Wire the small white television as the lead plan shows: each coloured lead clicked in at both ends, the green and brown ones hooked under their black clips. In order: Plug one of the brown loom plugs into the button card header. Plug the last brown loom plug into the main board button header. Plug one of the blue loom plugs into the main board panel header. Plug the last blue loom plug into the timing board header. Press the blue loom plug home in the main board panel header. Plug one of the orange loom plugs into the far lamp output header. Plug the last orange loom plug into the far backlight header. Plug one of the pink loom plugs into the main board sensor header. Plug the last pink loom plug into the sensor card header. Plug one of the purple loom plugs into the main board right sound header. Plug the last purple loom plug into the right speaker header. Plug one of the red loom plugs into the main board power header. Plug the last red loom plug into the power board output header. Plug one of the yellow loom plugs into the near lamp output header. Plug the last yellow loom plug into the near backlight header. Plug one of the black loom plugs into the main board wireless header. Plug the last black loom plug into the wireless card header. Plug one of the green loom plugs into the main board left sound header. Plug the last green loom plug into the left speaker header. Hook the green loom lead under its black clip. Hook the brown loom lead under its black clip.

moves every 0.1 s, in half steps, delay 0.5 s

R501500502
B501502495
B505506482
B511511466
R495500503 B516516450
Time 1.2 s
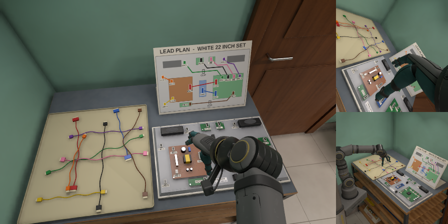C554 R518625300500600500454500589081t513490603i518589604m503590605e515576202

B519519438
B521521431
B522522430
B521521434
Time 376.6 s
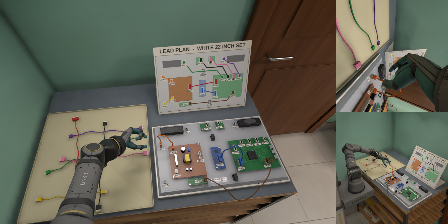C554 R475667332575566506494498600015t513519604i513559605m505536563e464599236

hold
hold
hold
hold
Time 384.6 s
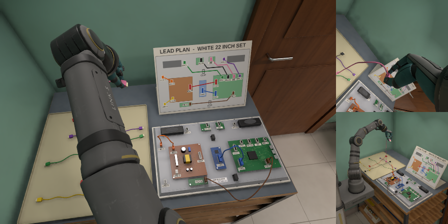C554 R472596344521598505490497600006t513526604i514551605m505537553e496567245

R647506518
R635512513499500503500
R617518508499500503500
R602526505
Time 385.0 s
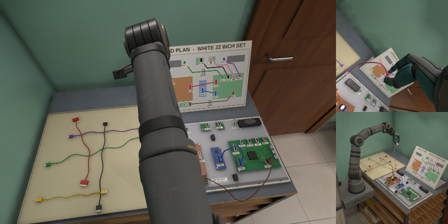C554 R495596348519598505490497599006t513526604i514551605m505537553e504564244

R584530503499502503500
R569532502
R552532501499500503500
R538532500501500502500
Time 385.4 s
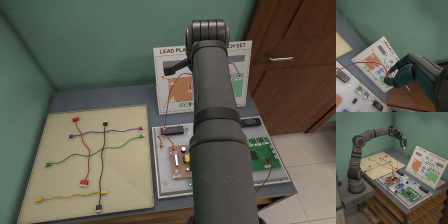C554 R521598350517598504490497599006t513526604i514551605m505537553e513562245

R521532499
R507530500
R500526500
R498520501
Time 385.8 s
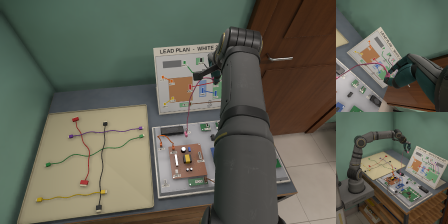C554 R533603350516599504491497600006t513526604i514551605m505537553e516562246

hold
hold
hold
hold
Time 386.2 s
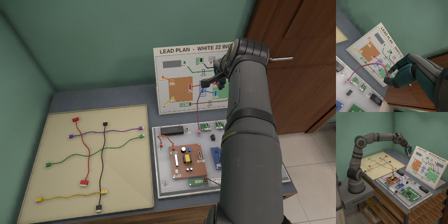C554 R536608350515599505491497600006t513526604i514551605m505537553e517562246

R501500497
R500498493
R500496488
R501496486
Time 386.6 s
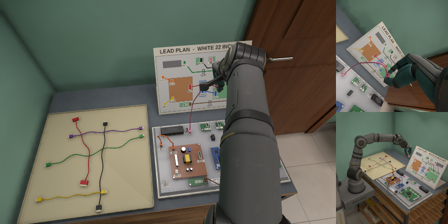C554 R536610350515599505491497600006t513526604i514551605m505537553e517562246

R500496488
R501498490
R499502494
R498504497
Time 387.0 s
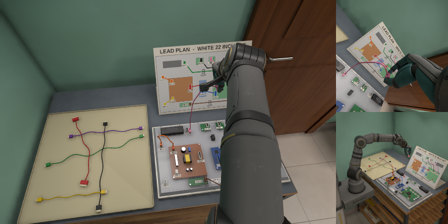C554 R536610350515599505491497600006t513526604i514551605m505537553e517562246

R497504499
hold
hold
hold
